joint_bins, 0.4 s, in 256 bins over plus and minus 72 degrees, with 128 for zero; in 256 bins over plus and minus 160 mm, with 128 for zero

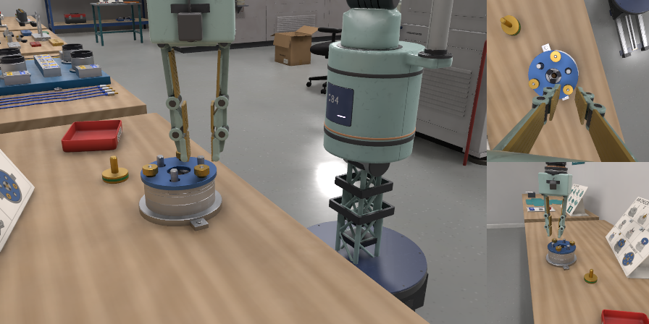R joints -31 49 81 0 50 150, 804 470 974, -1 0 -100, -88 48 1, 36. Torso joints 163. Camera 1084 1135 1231, -44 -82 -37, -88 48 -1

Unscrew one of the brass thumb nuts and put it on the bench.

128 130 129 127 124 129 52 128
